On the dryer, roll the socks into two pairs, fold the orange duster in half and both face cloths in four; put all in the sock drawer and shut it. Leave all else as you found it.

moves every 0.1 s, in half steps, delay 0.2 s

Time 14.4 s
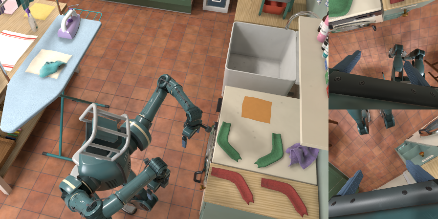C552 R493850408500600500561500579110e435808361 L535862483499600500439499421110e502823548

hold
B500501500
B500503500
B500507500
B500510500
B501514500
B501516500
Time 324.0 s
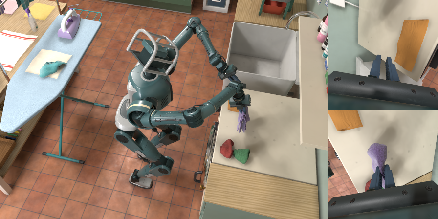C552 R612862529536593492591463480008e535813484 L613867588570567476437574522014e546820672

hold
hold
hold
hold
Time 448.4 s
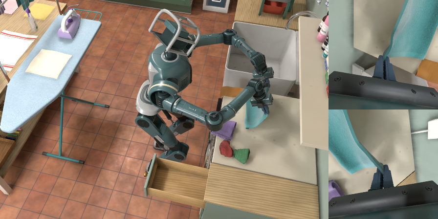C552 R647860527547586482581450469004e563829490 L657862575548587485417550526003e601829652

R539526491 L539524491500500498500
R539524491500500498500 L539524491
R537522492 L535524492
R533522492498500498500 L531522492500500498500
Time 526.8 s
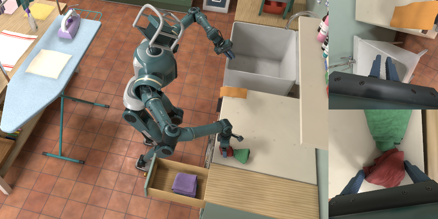C552 R589897491517598497477501403092e508833471 L609857634567572480431570520013e549831716

R500502500500500500490
R500502498500500500490
R500500498500500500490
R500500500498500500490
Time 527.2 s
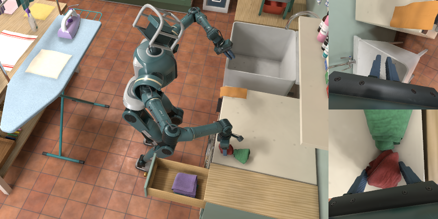C552 R589898491517598497477501403072e508833471 L609857634567572480431570520013e549831716

R500500500498500500490
R500500500500500500490
R500500500500500500490
R500502500500500500492
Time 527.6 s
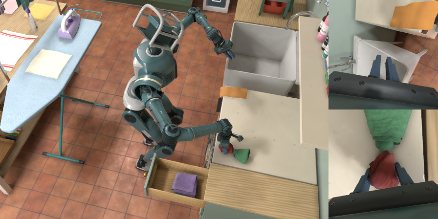C552 R589897491517598496477500403052e508833471 L609857634567572480431570520013e549831716

hold
hold
hold
hold
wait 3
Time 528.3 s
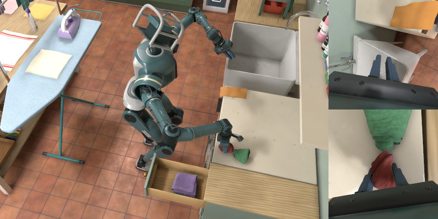C552 R589897491517598496477500403042e508833471 L609857634567572480431570520013e549831716

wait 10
R500500500500500500490
R500500500500500500490
R500500500500500500490
R500500500500500500493
hold
hold
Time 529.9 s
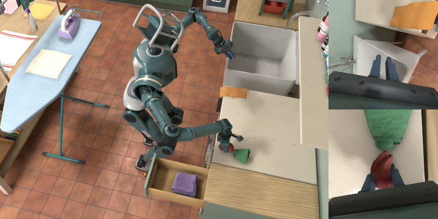C552 R589897491517598497477501403028e508833471 L609857634567572480431570520013e549831716

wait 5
R500498500
R500492500
R500484500
R500476500
R498470500
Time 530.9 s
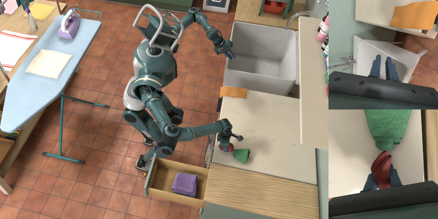C552 R589896491517598497477501403026e508833471 L609857634567572480431570520013e549831716

R498464500
R496460500
R496456498
R491454495498500502500
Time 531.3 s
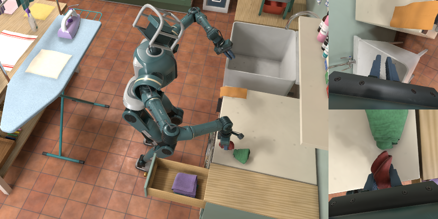C552 R588889491517598497477501403026e507830471 L609857634567572480431570520013e549831716

R491450493
R489448493
R489450493
R491460493
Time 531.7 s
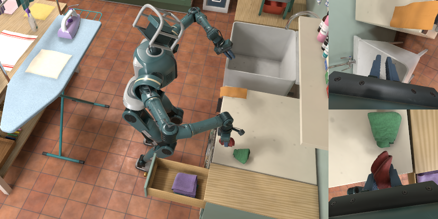C552 R587879490517599496477500403026e505827470 L609857634567572480431570520013e549831716

R495472495
R498486496
hold
R500500500
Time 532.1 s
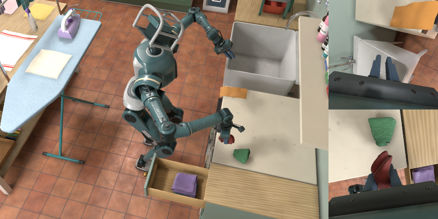C552 R585871489517599496477500403026e504825470 L609857634567572480431570520013e549831716

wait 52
R489500491500500500496
R476500483
R458500471500500502497
R445500462
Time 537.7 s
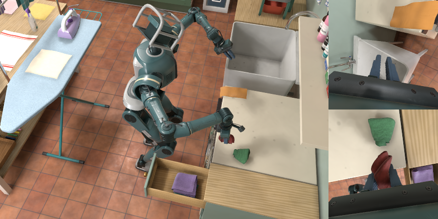C552 R583871488516599496477500403024e501826469 L609857634567572480431569520013e549831716

R434502455502500504500
R430502454
R430502454500500504500
R430504454500500504496
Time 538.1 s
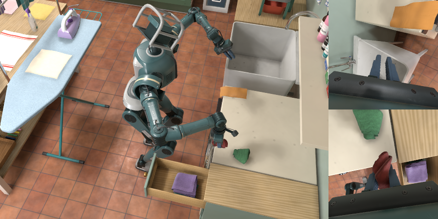C552 R571872480515599497477500403022e488828466 L609857634567572480431570520013e549831716

R430504456500500504509
R431504460500500504500
R459502477
R487500493
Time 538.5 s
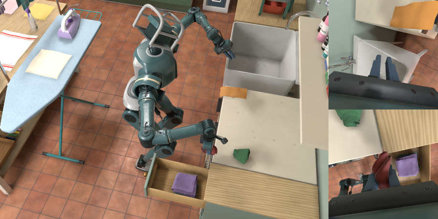C552 R556872470513599497477500403023e474831465 L609857634567572480431570520013e549831716

hold
R500500500
R487500493
R470500483
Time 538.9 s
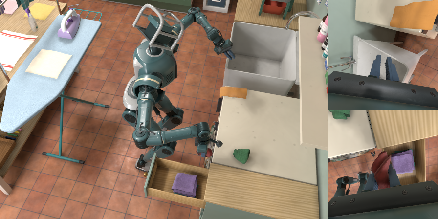C552 R553873468512599497478500403023e472832465 L609857634567572480431569520013e549831716

R446502472500500502500
R429506464500500504500
R419510459503500506500
R414514458503500506500
